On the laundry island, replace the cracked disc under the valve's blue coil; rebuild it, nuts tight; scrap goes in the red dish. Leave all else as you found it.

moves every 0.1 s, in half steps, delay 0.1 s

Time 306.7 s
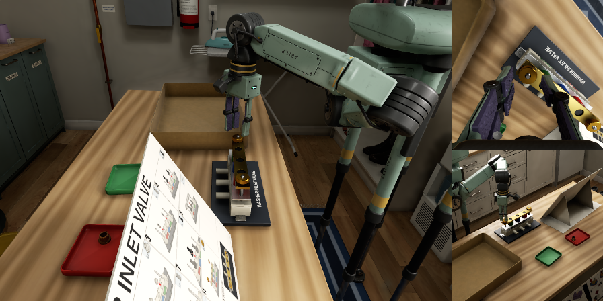C530 R512586427500600500566500425040e586549382

hold
R500516500
R501532498
R501534498
R500524500
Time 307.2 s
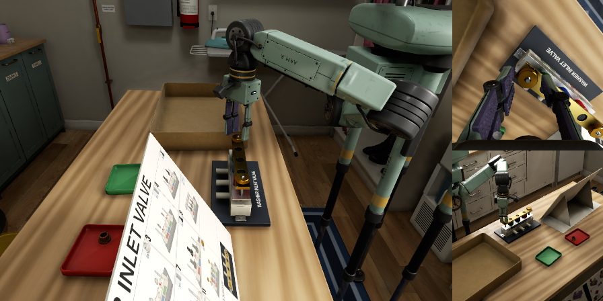C530 R512590427500600500566500425040e587550381

R500512500
R500506500
hold
R500500500501500498477
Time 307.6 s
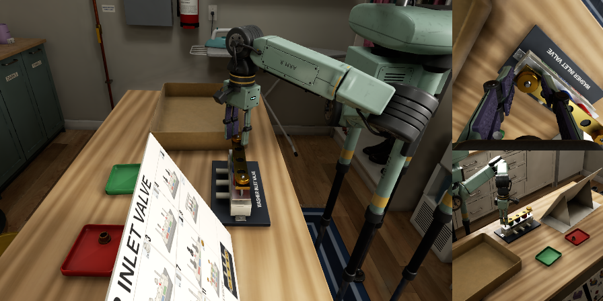C530 R512592427500600500566500425040e587552381

hold
R500500500500500500500
hold
hold
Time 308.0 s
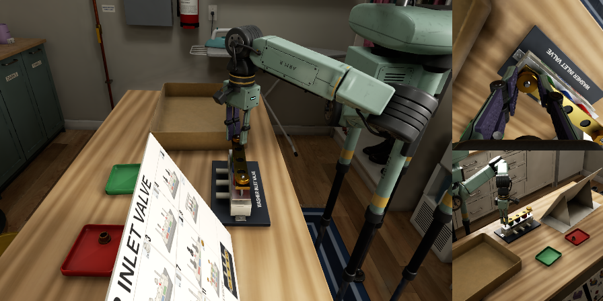C530 R512592427500600500566500425028e587552381

hold
hold
hold
hold
